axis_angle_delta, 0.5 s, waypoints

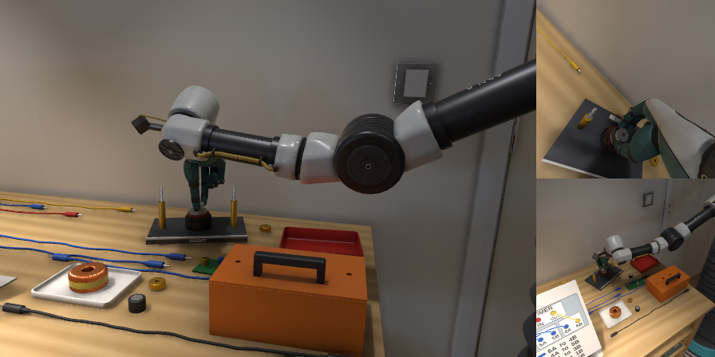R 571 -552 890, 0 0 -100, -3 -100 0, 20, tips 15 29 125, 24 64 126, 6 64 126, -10 40 66, -22 39 59. Base. Camera 454 262 1138, -4 -97 -23, -100 3 3

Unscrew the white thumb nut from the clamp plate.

position: 0.0 -0.1 -0.1; rotation: 0.00 0.01 1.00 54.0; gripper: 0.3; thumb: 0.2 1.9 -0.6; index: -0.1 -1.0 -0.3; middle: 0.0 -0.9 -0.4; ring: 0.0 0.0 -0.6; little: 0.2 0.1 -0.4
base: 0.0 0.0 0.0
